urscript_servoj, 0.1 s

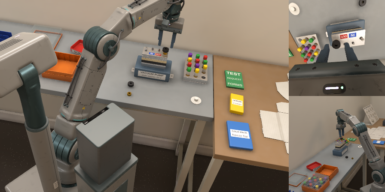R joints 74 28 -24 57 11 97 146, 81 -549 178, -1 1 -100, 87 49 0, 41. Torso joints 307. Base. Camera -530 353 931, 43 -56 -70, -73 -67 9
servoj([1.2959, 0.4952, -0.4230, 0.9950, 0.1904, 1.6954, 2.5441])
rq_move(160)
set_torso([0.307])
set_base([0.000, 0.000, 0.0000])

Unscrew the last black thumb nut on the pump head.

servoj([1.2898, 0.5017, -0.4285, 1.0434, 0.1965, 1.6377, 2.5545])
set_base([0.000, 0.000, 0.0003])
